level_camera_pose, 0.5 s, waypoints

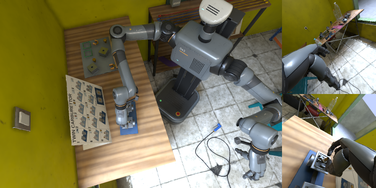R -124 943 212, -1 100 0, -5 0 -100, 2, tips 17 33 108, 25 59 109, 6 43 74, -13 40 66. L 460 825 -20, -1 100 0, -16 0 99, 96, tips 17 13 122, 29 -106 123, 6 -107 125, -18 -107 121. Base. Camera 1064, -3 92 39, 100 3 0
R469736303499600500495500400002t500500500i500500500m500500500r500500500 L615706245499600500484500599096t500500500i500500500m500500500r500500500 B500500500

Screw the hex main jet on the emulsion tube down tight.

R470736302500600500573500431002m500500502 L615707245
